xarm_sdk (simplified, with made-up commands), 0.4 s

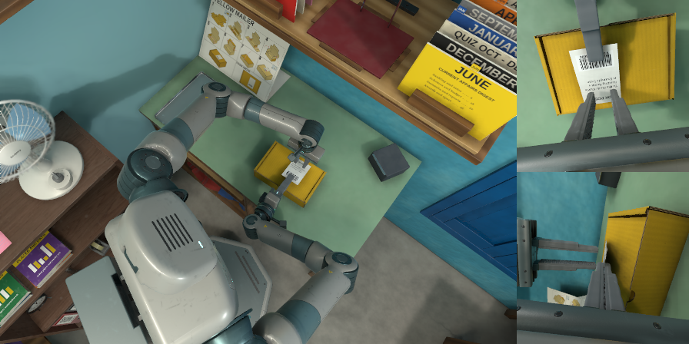R 504 175 106, 88 40 -26, -24 -10 -97, 0. L 575 207 112, -1 1 -100, -41 91 1, 28. Base. Camera 166 -136 1369, 18 30 -94, 86 -52 0
right.set_servo_cartesian([503.9, 174.9, 105.8, -105.1, 0.3, -65.7])
right.set_gripper_position(2)
left.set_servo_cartesian([575.3, 207.3, 112.5, 179.5, -0.3, -156.0])
left.set_gripper_position(186)
base.move(0.0, 0.0, 0.0)

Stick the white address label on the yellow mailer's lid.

right.set_servo_cartesian([499.0, 173.5, 90.1, -105.1, 0.3, -65.7])
left.set_servo_cartesian([575.9, 206.6, 89.9, 179.8, -0.2, -156.0])
base.move(-0.1, -0.1, 0.0)
